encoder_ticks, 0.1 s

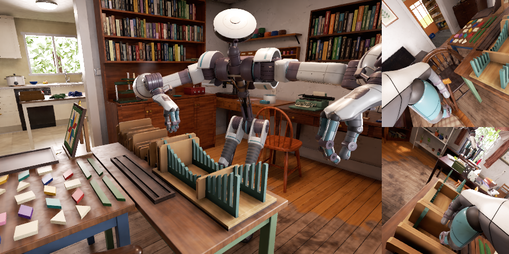R joints 90 51 -62 118 86 -65 -14, 626 -84 196, 1 2 -100, 29 96 2, 18, tips 19 40 153, 30 79 155, 6 79 154. L joints 109 66 -70 63 108 -73 -47, 805 616 280, 0 0 -100, -76 65 0, 17, tips 19 -40 153, 30 -78 155, 6 -78 155. Torso joints 427. Base. Camera 1430 637 487, -77 -58 -26, -59 80 -1
3071,2633,1342,3385,3023,1311,1889,18,19,40,153,30,79,155,6,79,154,3283,2800,1257,2762,3273,1222,1511,17,19,-40,153,30,-78,155,6,-78,155,427,0,0,2048

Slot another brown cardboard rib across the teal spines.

3050,2707,1360,3404,3072,1312,1834,18,19,41,153,30,79,155,6,80,154,3283,2800,1257,2762,3272,1222,1511,17,19,-40,153,30,-78,155,6,-78,155,427,0,0,2048
